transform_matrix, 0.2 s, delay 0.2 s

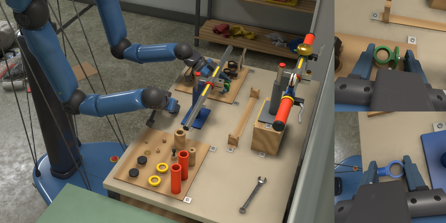R 481 -5 13, -1 71 -71, 100 1 0, 49. L 642 186 30, 82 4 -57, 1 -100 -5, 57. Base. Camera 1016 -1218 1088, -32 70 -64, 91 40 -1
right matrix: -0.003 1.000 -0.006 0.481 0.709 0.006 0.705 -0.005 0.705 -0.002 -0.709 0.013; gripper: 0.049
left matrix: 0.571 0.010 0.821 0.642 -0.037 -0.999 0.038 0.186 0.820 -0.052 -0.570 0.030; gripper: 0.057
base: 0.000 0.000 0.000

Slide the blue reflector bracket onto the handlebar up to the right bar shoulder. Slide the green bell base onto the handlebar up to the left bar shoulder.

right matrix: 0.155 0.988 -0.004 0.494 0.647 -0.099 0.756 -0.031 0.746 -0.120 -0.655 0.047; gripper: 0.039
left matrix: 0.565 0.027 0.825 0.640 0.023 -1.000 0.017 0.193 0.825 0.010 -0.566 0.059; gripper: 0.047
